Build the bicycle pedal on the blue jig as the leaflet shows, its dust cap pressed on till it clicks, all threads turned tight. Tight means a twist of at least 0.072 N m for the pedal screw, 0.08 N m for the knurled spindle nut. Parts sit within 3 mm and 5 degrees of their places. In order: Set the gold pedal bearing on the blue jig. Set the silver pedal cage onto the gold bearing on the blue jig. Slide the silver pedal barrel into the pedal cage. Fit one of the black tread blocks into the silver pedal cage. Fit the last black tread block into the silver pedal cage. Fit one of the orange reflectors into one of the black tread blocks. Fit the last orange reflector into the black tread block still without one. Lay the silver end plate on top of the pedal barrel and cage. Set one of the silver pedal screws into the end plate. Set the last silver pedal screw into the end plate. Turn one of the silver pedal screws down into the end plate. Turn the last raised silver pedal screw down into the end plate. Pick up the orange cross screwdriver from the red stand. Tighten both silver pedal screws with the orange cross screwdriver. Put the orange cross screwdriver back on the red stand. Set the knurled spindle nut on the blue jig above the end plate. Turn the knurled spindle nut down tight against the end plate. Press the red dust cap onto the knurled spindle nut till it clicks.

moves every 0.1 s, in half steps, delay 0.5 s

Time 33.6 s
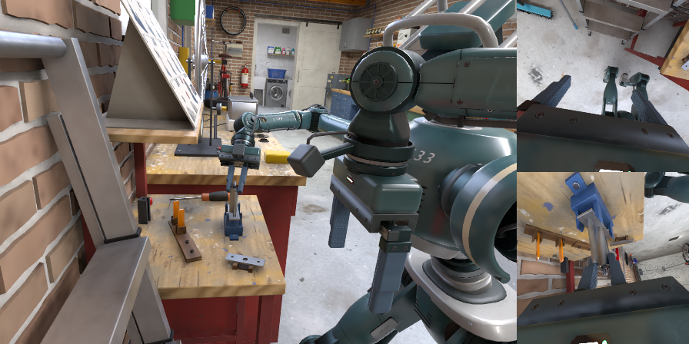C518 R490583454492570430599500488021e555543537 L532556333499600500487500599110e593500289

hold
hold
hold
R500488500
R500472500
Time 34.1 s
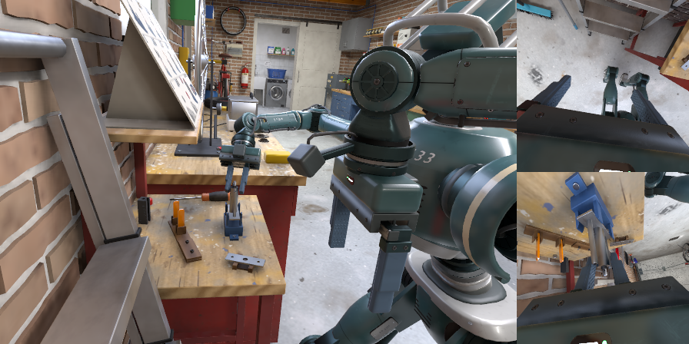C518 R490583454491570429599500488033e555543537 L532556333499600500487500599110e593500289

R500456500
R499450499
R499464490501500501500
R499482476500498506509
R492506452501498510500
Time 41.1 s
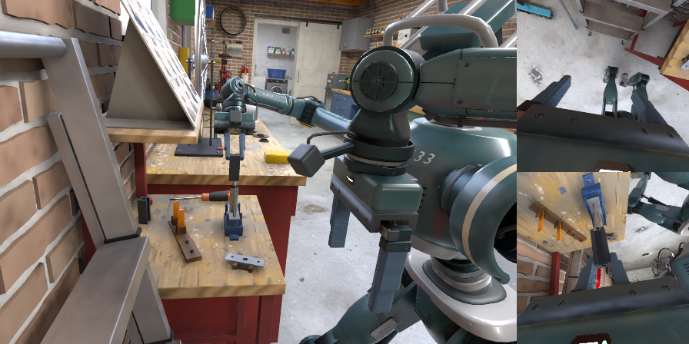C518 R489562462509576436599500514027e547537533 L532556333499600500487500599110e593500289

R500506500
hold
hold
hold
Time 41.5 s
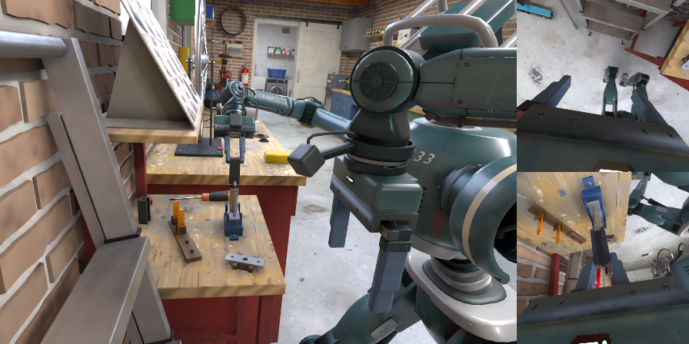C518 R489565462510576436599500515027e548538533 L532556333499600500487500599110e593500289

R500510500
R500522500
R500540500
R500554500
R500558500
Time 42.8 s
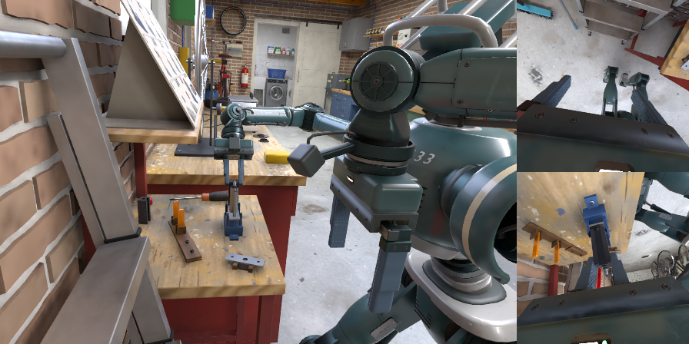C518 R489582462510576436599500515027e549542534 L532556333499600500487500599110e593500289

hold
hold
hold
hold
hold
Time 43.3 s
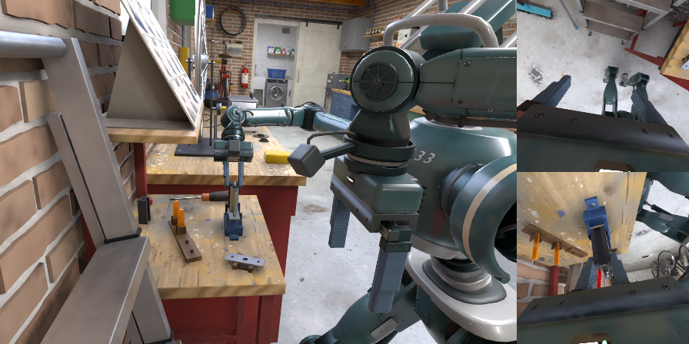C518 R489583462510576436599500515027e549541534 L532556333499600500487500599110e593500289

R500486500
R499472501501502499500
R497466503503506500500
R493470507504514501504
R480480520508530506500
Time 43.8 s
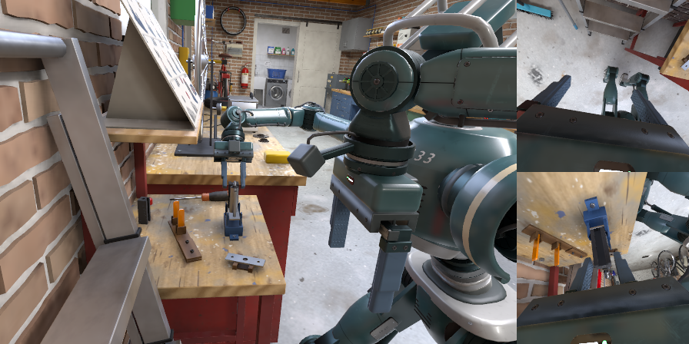C518 R489583462510576436599500515039e549541534 L532556333499600500487500599110e593500289

R463492531511548509500
R447506537510560513500
R434518539507566516500
R430528529501566516500
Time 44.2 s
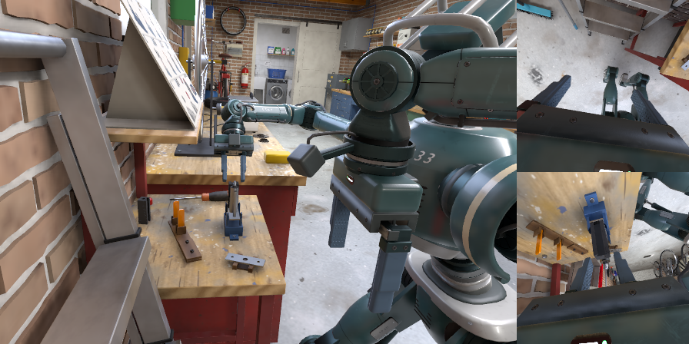C518 R489577462508577437599500512039e549540534 L532556333499600500487500599110e593500289

R426534519496566515500
R421538505493568515500
R414536492490568513500
R407530476486568511500e433486468
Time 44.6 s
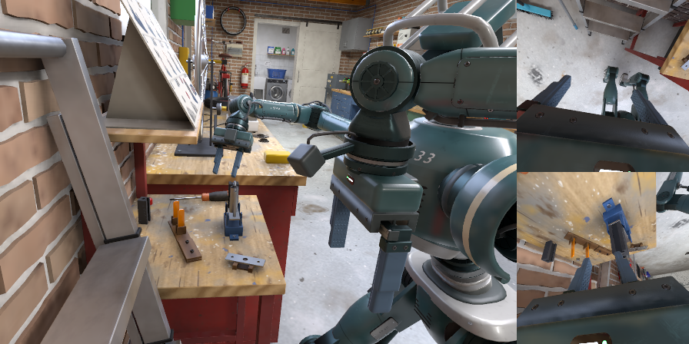C518 R480577469480581445597507475043e554541537 L532556333499600500487500599110e593500289

R404522465484566510500
R400512455484564510500
R402508451483562508500
R409502452481558510500
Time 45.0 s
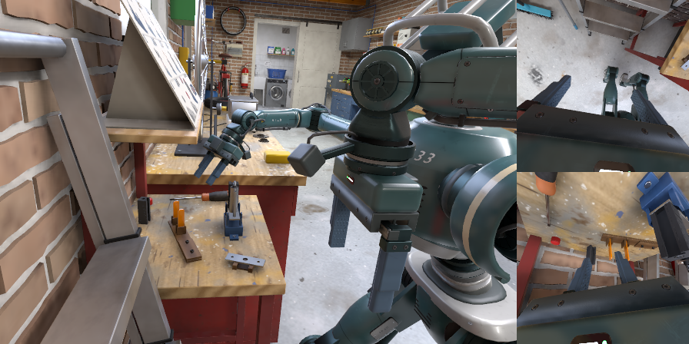C518 R463584472447576461571515432043e555542537 L532556333499600500487500599110e593500289

R420500455483554511500e420506418
R447502471489540508500
R473502484491526506500
R490502496496514504500
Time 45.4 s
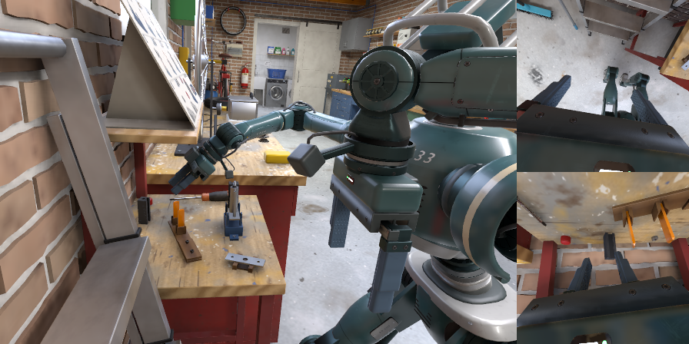C518 R443588464429569483532509406043e538540527 L532556333499600500487500599110e593500289

hold
R500502500500500500500
R500500500
hold
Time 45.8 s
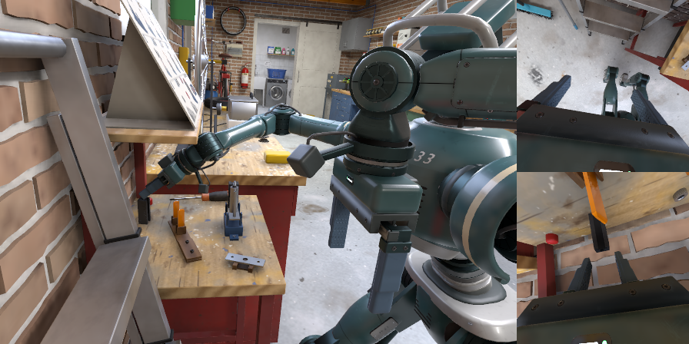C518 R428589457422563501498500400043e521542512 L532556333499600500487500599110e593500289

hold
R500502500500500494500
R500506500502500487500
R500512500502500479500
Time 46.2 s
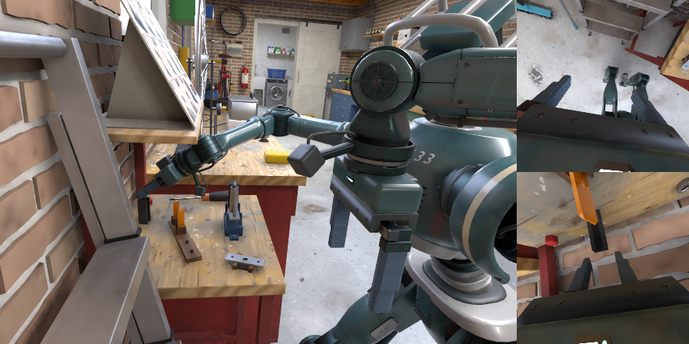C518 R428589457422562503494498400043e520542510 L532556333499600500487500599110e593500289

R500516500502500473500
R500518500500498477500
R501520499500498486500
R501522501
R500520500
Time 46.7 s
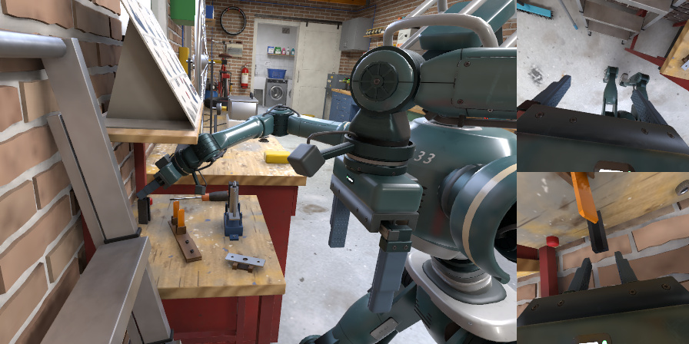C518 R428589457425566503494499400043e519542509 L532556333499600500487500599110e593500289

hold
hold
hold
R500500500500500500482
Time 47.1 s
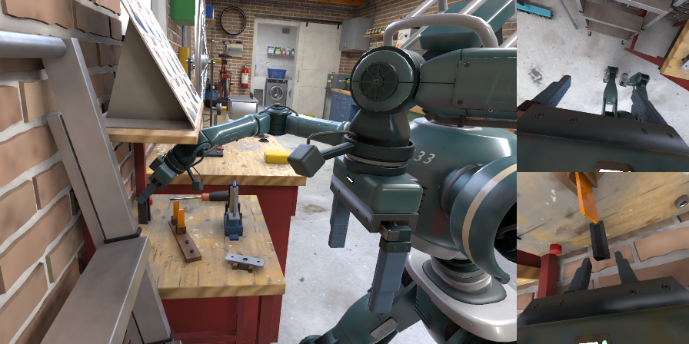C518 R428593457436576503495500400043e517541506 L532556333499600500487500599110e593500289

hold
hold
hold
hold
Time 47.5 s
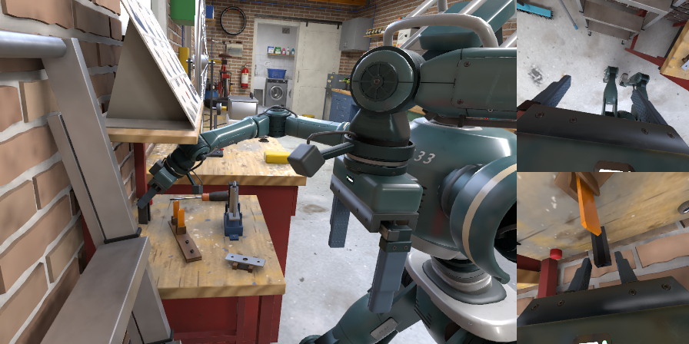C518 R428596457436577503495500400043e517542505 L532556333499600500487500599110e593500289

hold
hold
hold
R501492496499504501500
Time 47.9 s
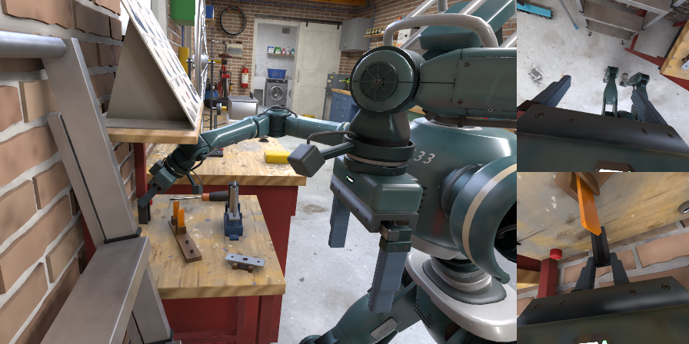C518 R428596457436577504495500400027e517542505 L532556333499600500487500599110e593500289

R506484489497508506500
R517480472493512510500
R530480454489518511500e496492493
R545484437486522511500e488492479
R556488426484524510500e485496473
R566490427484524504500e483498469
R574484436483526500500
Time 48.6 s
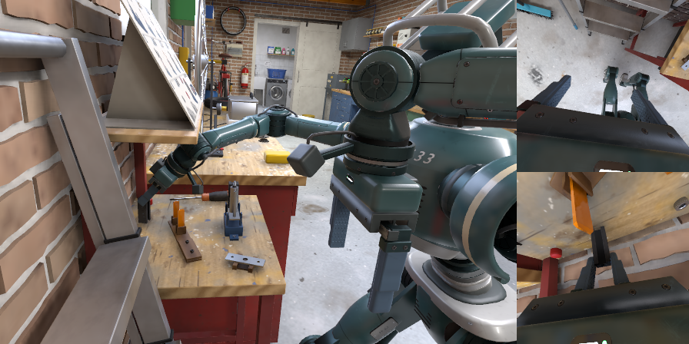C518 R429594455434575505491499400027e517542505 L532556333499600500487500599110e593500289

R581480449485528496500
R588472459486530491500
R591462479489534489500
R591456496492536483500e496470482
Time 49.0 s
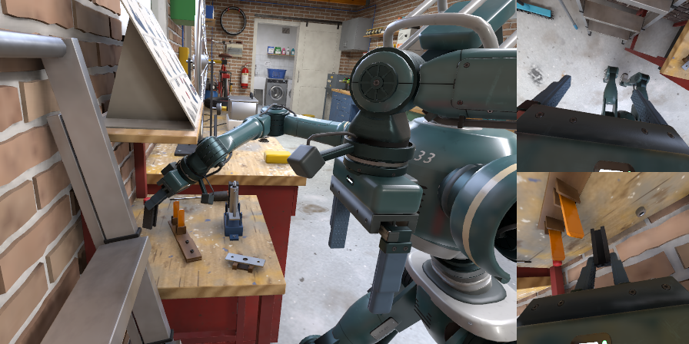C518 R439590441430571508476487404027e515541502 L532556333499600500487500599110e593500289

R589448511495538480500e500460486
R585442524499542479500e506440486
R579436535502546479500e516416487
R574434545507552479500e524404488
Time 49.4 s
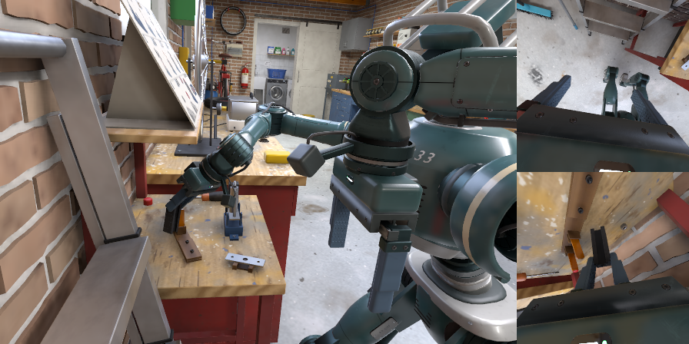C518 R457585431435574515455478413027e512539495 L532556333499600500487500599110e593500289

R564440549512556480500e529408483
R556450549514558483500e531414478
R540470542519556490500e526430469
R525486531518548496500e519446462
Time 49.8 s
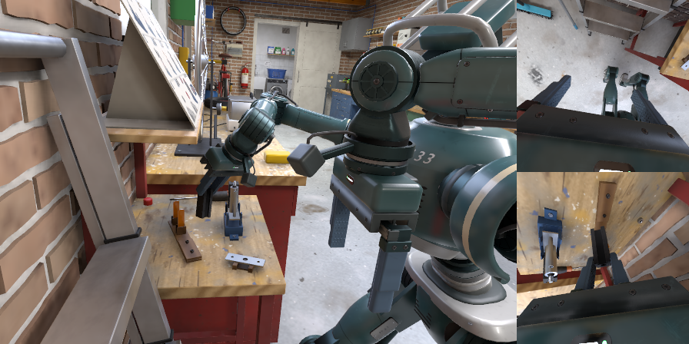C518 R476574434452582530430484431027e512531492 L532556333499600500487500599110e593500289

R512500519516534499500e510468468
R506506509511520500500e503484475
R501506504506508500500e500494486
R500502500501502501500
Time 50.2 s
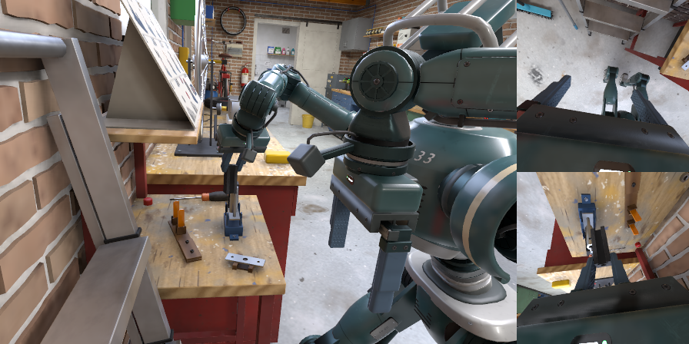C518 R489562444478583552407498464027e518512489 L532556333499600500487500599110e593500289

R500500500
hold
R500500500
R500504500
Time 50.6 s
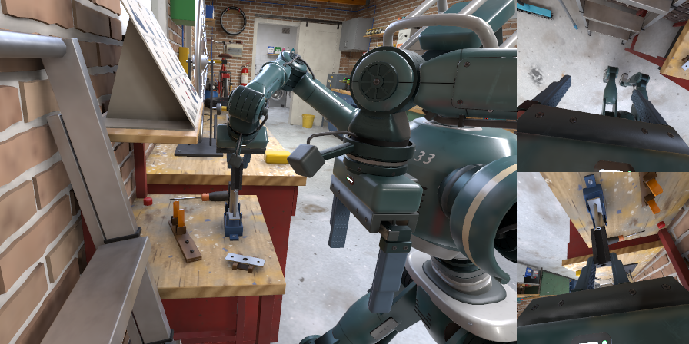C518 R491562448492577564401502485027e520504482 L532556333499600500487500599110e593500289

R499508499e503492492
R499512499501500499500e504488487
R499512499e504490487
R500510500e504492490
R500508500e504490493
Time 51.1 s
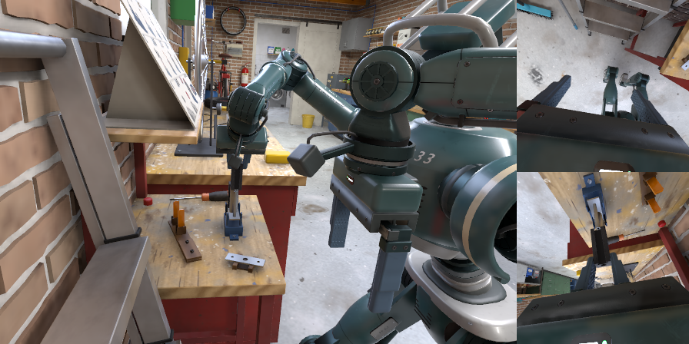C518 R491562448491577564401501485027e520503482 L532556333499600500487500599110e593500289

hold
hold
hold
hold
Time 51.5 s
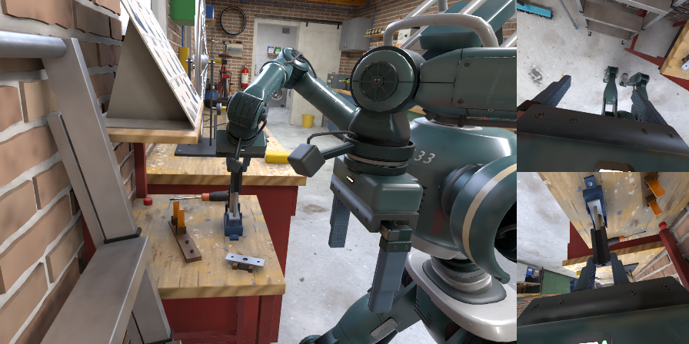C518 R491565448492576564401502485027e521502480 L532556333499600500487500599110e593500289

R500510500e500498494
R500524500e502496490
R500540500e499498482
R500552500
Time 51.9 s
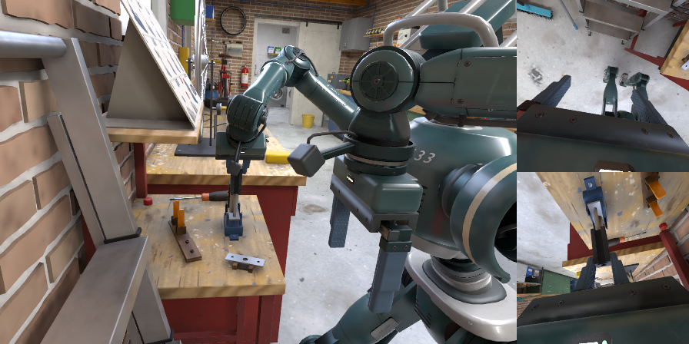C518 R491566448492576564401502486027e521500479 L532556333499600500487500599110e593500289

R500556500
R500554500
R501538499
R500522500
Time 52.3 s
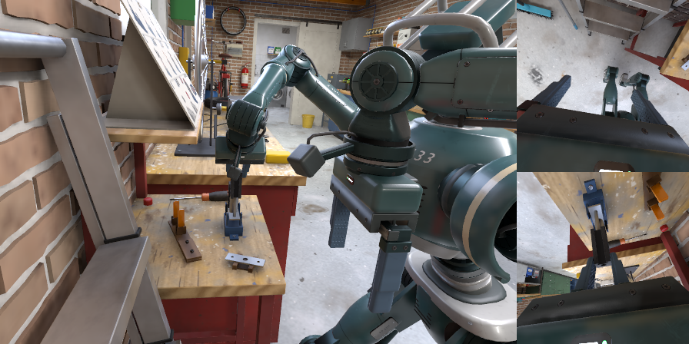C518 R491569448492576564401502486027e521500478 L532556333499600500487500599110e593500289

R500510500
hold
hold
hold
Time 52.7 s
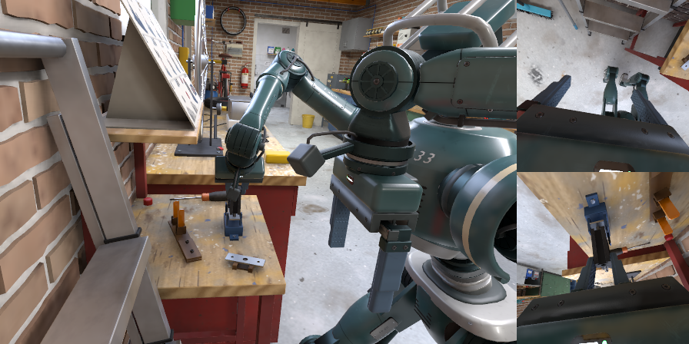C518 R491581448492576564401502486027e519504475 L532556333499600500487500599110e593500289

R500502500500500500512
hold
R500500500
hold
hold
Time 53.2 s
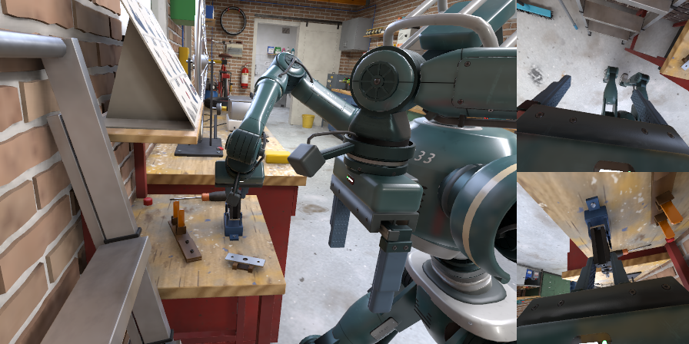C518 R491582448492576564401502486027e518505474 L532556333499600500487500599110e593500289

hold
R500488500
R500476500
R500472500499498499500
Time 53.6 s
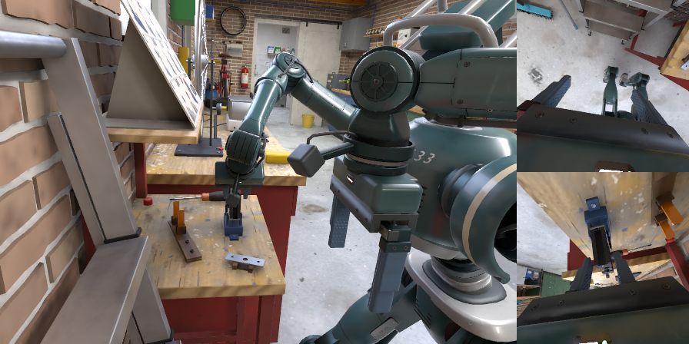C518 R491583448492576564401502486039e518505474 L532556333499600500487500599110e593500289

R497476497496492496500
R493484487490478493500
R489494474485464490500
R484502463482450487500
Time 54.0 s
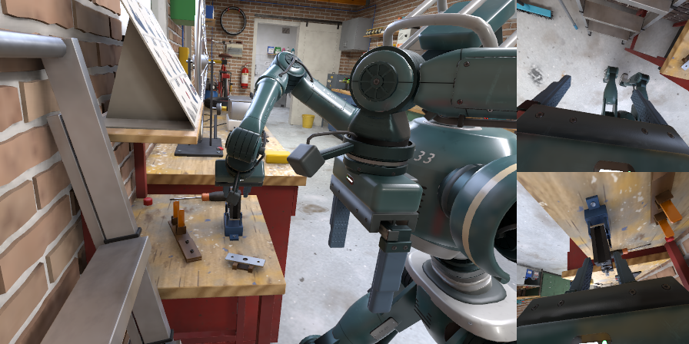C518 R491581448492576564401502486039e518505475 L532556333499600500487500599110e593500289

R478510460480442488481
R474516464482440490500
R468520470485438493500
R465522478486436497500e502518540
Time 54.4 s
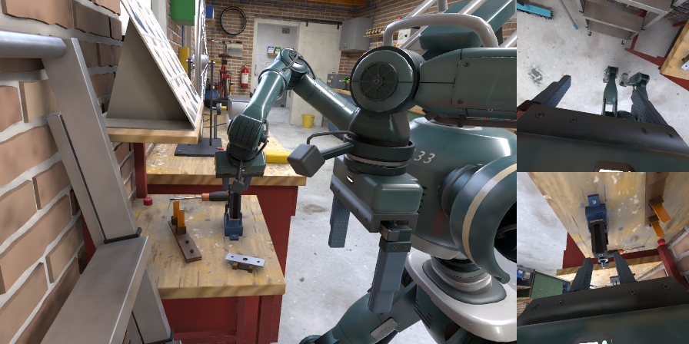C518 R490577446488580559403504474039e520502477 L532556333499600500487500599110e593500289

R462524487487434498500e505520548
R459524495490434501500
R456524501493434504500
R452522508496436507500
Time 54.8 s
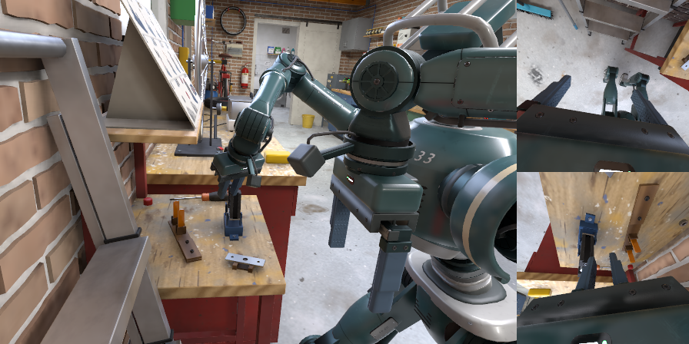C518 R485579438474588539423506436021e520505483 L532556333499600500487500599110e593500289

R448516512497434508500
R442510518498434513500
R439504520500436514500e521530550
R443502522501442516500e521524541
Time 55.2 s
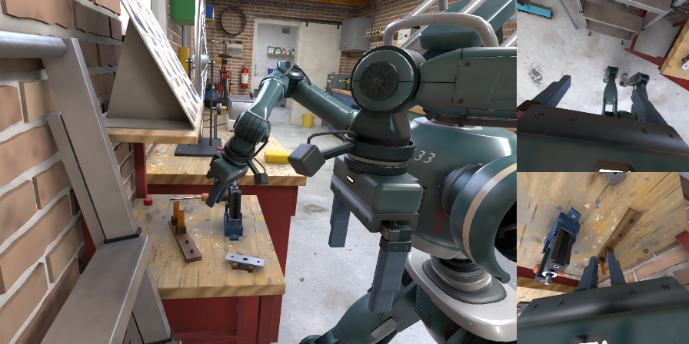C518 R477584435461591515462499407020e520510493 L532556333499600500487500599110e593500289

R450500521503448517500
R470502515503462514500
R486502508501476510500
hold
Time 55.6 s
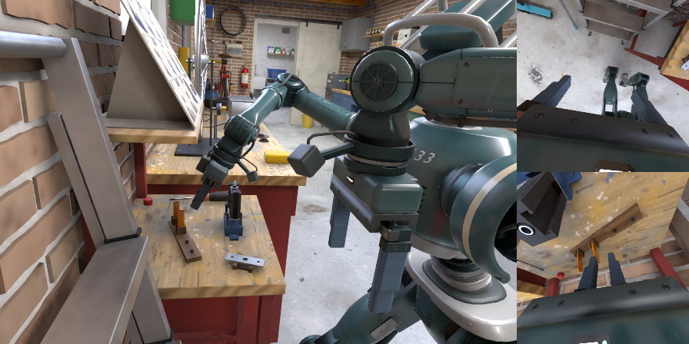C518 R465587438453588492510496401020e523518505 L532556333499600500487500599110e593500289

hold
R500500500500500500500
hold
hold
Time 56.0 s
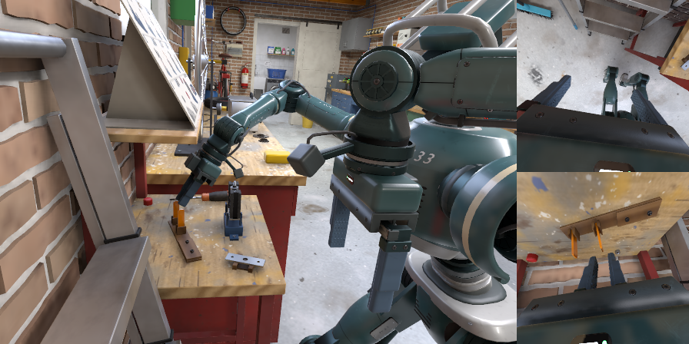C518 R457588441450583476543500409020e527523513 L532556333499600500487500599110e593500289

R500510497
R502520493500502500500
R501524496
R501522499
R501514499
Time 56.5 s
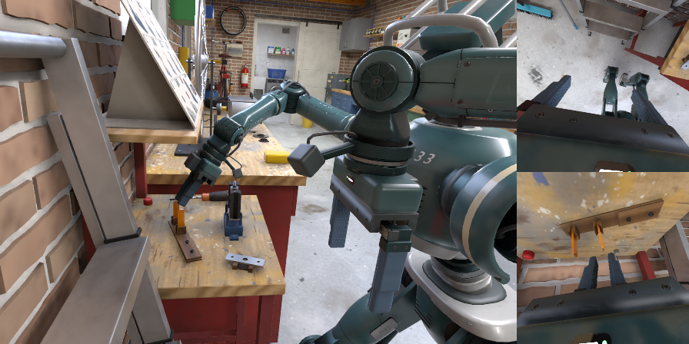C518 R456588442449582475545500411020e527524514 L532556333499600500487500599110e593500289

hold
R500500500
R500500500499500499480
hold
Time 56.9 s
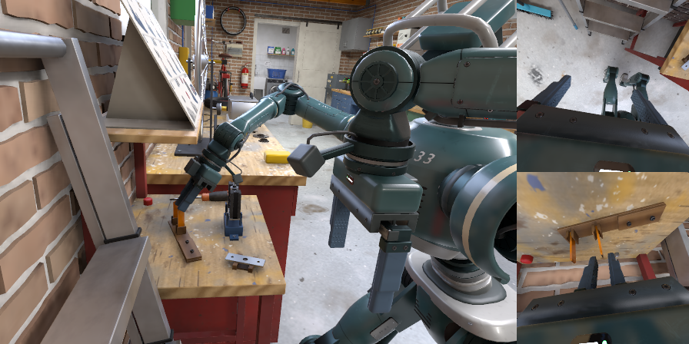C518 R456592441449582475544500410020e526525513 L532556333499600500487500599110e593500289

R500500500500500500500
hold
hold
hold
